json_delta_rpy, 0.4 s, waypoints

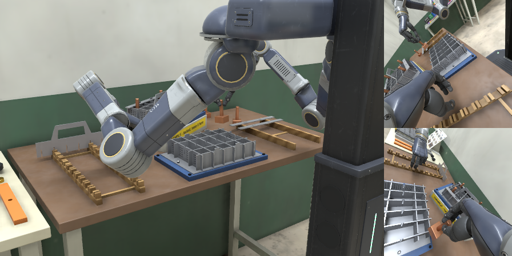R 507 -112 165, 3 9 -100, 64 76 9, 3, tips 15 37 124, 24 54 126, 5 57 126, -10 42 57, -21 39 56. L 459 269 77, 0 0 -100, 0 100 0, 19, tips 15 -30 124, 24 -64 125, 6 -64 125, -10 -41 66, -21 -39 59. Base. Camera -590 766 505, 79 -54 -30, -56 -83 0

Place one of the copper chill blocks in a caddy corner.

{"right": {"position": {"x": -55.1, "y": 11.0, "z": 0.5}, "rotation": {"roll": 0.3, "pitch": 2.4, "yaw": 24.8}, "grip": 0.00, "thumb": {"thumb_x": 1.8, "thumb_y": 18.6, "thumb_z": -7.2}, "index": {"index_x": -2.0, "index_y": -9.8, "index_z": -4.2}, "middle": {"middle_x": 0.1, "middle_y": -9.3, "middle_z": -4.3}, "ring": {"ring_x": -0.5, "ring_y": -0.6, "ring_z": 0.3}, "little": {"little_x": 0.6, "little_y": 0.0, "little_z": 0.4}}, "left": {"position": {"x": -0.1, "y": 0.2, "z": 0.0}, "thumb": {"thumb_x": 0.0, "thumb_y": -0.9, "thumb_z": -0.5}, "index": {"index_x": 0.6, "index_y": 0.1, "index_z": 0.0}, "middle": {"middle_x": 0.2, "middle_y": -0.3, "middle_z": -0.6}, "ring": {"ring_x": 0.0, "ring_y": 0.0, "ring_z": -0.2}, "little": {"little_x": 0.3, "little_y": -0.1, "little_z": -0.1}}, "base": {"forward": -0.2, "left": 0.0, "turn_left": 0.0}}
